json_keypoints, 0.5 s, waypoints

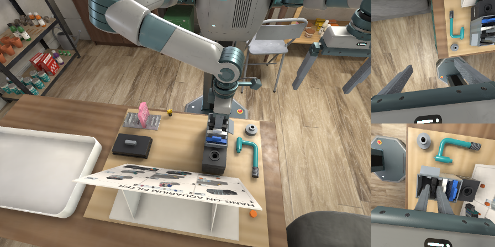R 564 -7 119, 0 -1 -100, 100 -2 0, 22. L 509 273 282, 0 0 -100, 0 -100 0, 128. Base. Camera 968 -35 696, -55 -13 -82, -16 99 -5
{"right": {"points": [563.5, -5.4, 239.2, 542.9, -6.2, 119.1, 584.9, -6.9, 119.3]}, "left": {"points": [509.7, 273.4, 402.5, 509.5, 199.3, 282.6, 509.4, 347.3, 282.4]}, "base": [0.0, 0.0, 0.000]}

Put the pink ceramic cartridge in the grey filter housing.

{"right": {"points": [558.8, -36.0, 272.0, 534.4, -33.1, 151.9, 583.7, -41.6, 152.1]}, "left": {"points": [509.4, 273.0, 402.8, 509.2, 199.1, 282.7, 509.1, 347.1, 282.8]}, "base": [-0.2, -0.2, 0.000]}
